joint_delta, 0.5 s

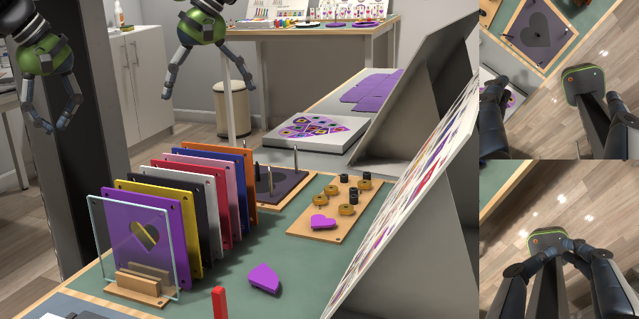R joints -11 -7 104 35 -89 103, 411 -100 167, 0 -7 -100, 0 -100 7, 6, tips 0 -12 145, 12 11 147, -12 11 147. L joints 6 -3 101 39 -111 75, 423 190 177, 2 0 -100, -33 -95 -1, 126, tips 0 82 142, 12 -81 143, -12 -81 143. Torso joints 827. Base. Camera 1363 -187 414, -85 39 -36, 44 89 -8

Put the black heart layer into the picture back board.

R502502497501499498501t500500500i500501500m500501500 L498502498500501501500t500500500i500500500m500500500 B556454574
